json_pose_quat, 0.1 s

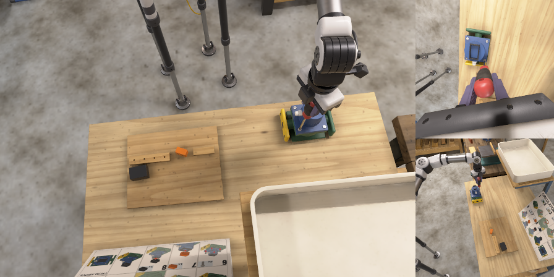R 843 74 238, 1 0 -100, 100 1 1, 31. Base. Camera 1072 -254 995, -34 6 -94, 43 90 -9
{"arm": {"position": [0.843, 0.074, 0.238], "rotation": [0.004, 0.703, 0.711, 0.004], "gripper": 0.031}, "base": [0.000, 0.000, 0.000]}

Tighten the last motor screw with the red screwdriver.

{"arm": {"position": [0.843, 0.075, 0.236], "rotation": [0.002, 0.540, 0.841, 0.005], "gripper": 0.022}}
